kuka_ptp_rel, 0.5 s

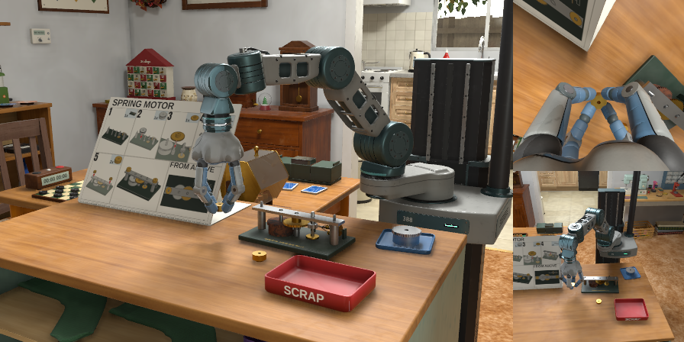R joints 29 -2 36 64 -1 80 -106, 625 -295 77, 0 0 -100, 18 98 0, 19, tips 0 -19 157, 20 0 157, 0 20 156, -19 0 157. Torso joints 511. Base. Camera 1602 385 423, -84 -50 -23, -51 86 -1

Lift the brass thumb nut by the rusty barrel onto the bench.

PTP_REL {A1 -2.84, A2 4.37, A3 5.85, A4 0.38, A5 0.10, A6 -6.11, A7 26.56}
GRIP(4.8)
SET_thumb({thumb_x 0.0, thumb_y -2.5, thumb_z 3.0})
SET_index({index_x 3.0, index_y 0.0, index_z 2.0})
SET_middle({middle_x 0.0, middle_y 3.0, middle_z 2.6})
SET_ring({ring_x -3.5, ring_y 0.0, ring_z 2.5})
